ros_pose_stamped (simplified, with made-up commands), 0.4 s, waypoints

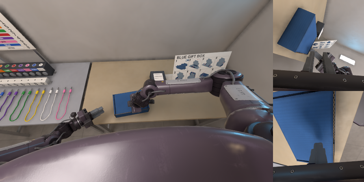R 389 -7 109, 26 26 -93, -96 -2 -27, 0. L 362 182 154, 50 -84 -21, 35 -2 94, 20. Base. Camera 121 -5 774, 49 -7 -87, -13 -99 0
right_pose: {position: {x: 0.3887, y: -0.0068, z: 0.1094}, orientation: {x: -0.712, y: 0.677, z: -0.006, w: 0.185}}
right_gripper: {position: 0.0000}
left_pose: {position: {x: 0.3621, y: 0.1821, z: 0.1541}, orientation: {x: 0.712, y: 0.315, z: 0.076, w: 0.623}}
left_gripper: {position: 0.0200}
base: {forward: 0.0000, left: 0.0000, turn_left: 0.000}

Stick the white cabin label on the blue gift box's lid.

right_pose: {position: {x: 0.4348, y: -0.0996, z: 0.1233}, orientation: {x: -0.737, y: 0.575, z: -0.079, w: 0.345}}
right_gripper: {position: 0.0360}
left_pose: {position: {x: 0.3615, y: 0.1802, z: 0.1546}, orientation: {x: 0.712, y: 0.315, z: 0.077, w: 0.623}}
base: {forward: 0.0000, left: 0.0001, turn_left: 0.000}
